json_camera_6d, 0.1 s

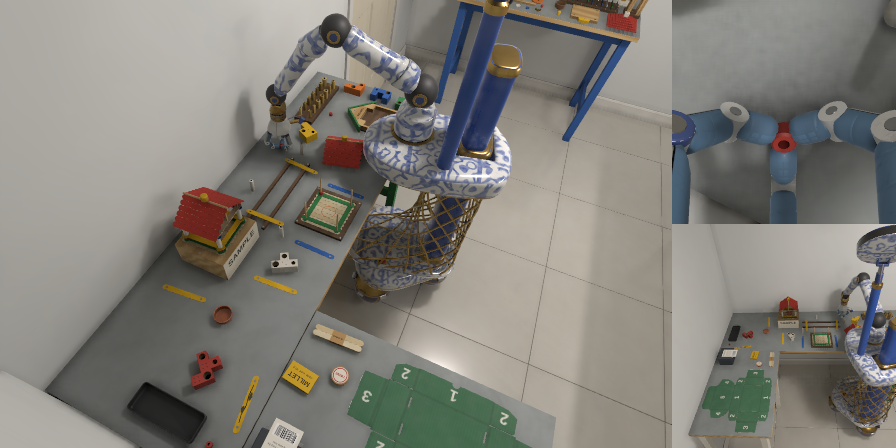R -222 -311 1693, -3 60 80, -18 78 -60, 10, tips 0 -13 132, 11 6 132, -12 6 132. Base. Camera 1183, 3 -60 -80
{"arm": {"position": [-0.222, -0.311, 1.693], "rotation": [0.984, 0.159, -0.080, -0.175, 0.782, -0.599], "gripper": 0.010, "thumb": [0.000, -0.013, 0.132], "index": [0.011, 0.006, 0.132], "middle": [-0.012, 0.006, 0.132]}, "base": [0.000, 0.000, 0.000]}

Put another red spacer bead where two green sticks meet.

{"arm": {"position": [-0.219, -0.323, 1.671], "rotation": [0.984, 0.160, -0.079, -0.175, 0.781, -0.599], "gripper": 0.000, "thumb": [0.000, -0.012, 0.131], "index": [0.007, 0.005, 0.130], "middle": [-0.008, 0.004, 0.129]}, "base": [0.000, 0.000, 0.000]}
